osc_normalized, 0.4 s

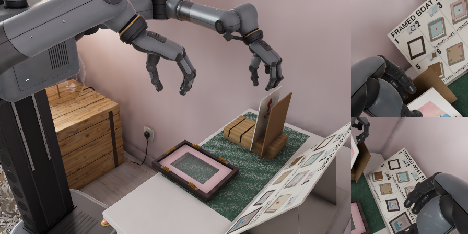R 588 -14 367, 11 7 -99, 90 41 12, 40, tips 17 19 124, 26 75 125, 6 75 125, -15 76 121. L 713 351 254, 4 -1 -100, -98 19 -4, 28, tips 17 -24 124, 26 -69 125, 6 -69 124, -13 -40 67. Base. Camera 906 -543 666, -42 73 -53, 86 51 2

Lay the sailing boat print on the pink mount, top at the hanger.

[0.000, 0.000, 0.000, 0.000, 0.000, 0.000, 0.17, 0.000, 0.000, 0.000, 0.000, 0.000, 0.000, 0.000, 0.000, 0.000, 0.000, 0.000, 0.000, 0.160, 0.149, -0.010, -0.001, 0.072, -0.006, 0.43, 0.000, 0.000, 0.000, 0.000, 0.000, 0.000, 0.000, 0.000, 0.000, 0.000, 0.000, 0.000, 0.000, 0.000, 0.000]
